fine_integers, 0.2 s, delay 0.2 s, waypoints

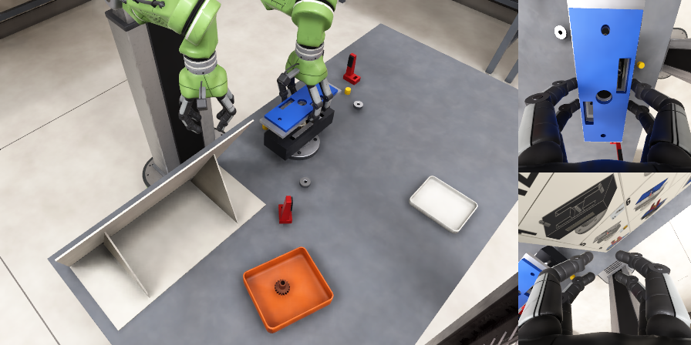R 437 -238 203, 0 0 -100, -63 -77 0, 31, tips 18 -23 146, 18 24 146, -18 24 146, -18 -24 147. L 506 -3 147, 0 0 -100, -100 -1 0, 69, tips 19 42 146, 18 -43 146, -18 -43 146, -18 42 146. Base. Camera 948 -594 828, -43 43 -80, 70 71 1
43738,-23777,20290,-29563,10546,43,3118,1812,-2343,14623,1842,2374,14641,-1842,2408,14629,-1842,-2362,14662,50562,-307,14676,22321,-22075,-41,6873,1908,4158,14650,1842,-4315,14637,-1842,-4300,14632,-1842,4170,14557,0,0,0

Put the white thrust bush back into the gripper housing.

42692,-29413,19191,-31284,2849,18,3065,1812,-2330,14620,1842,2407,14634,-1842,2360,14630,-1842,-2325,14669,50455,-314,14017,22304,-22129,-46,5414,1819,275,13623,1742,1284,12436,-1942,1299,12432,-1942,-1132,12158,31,29,1
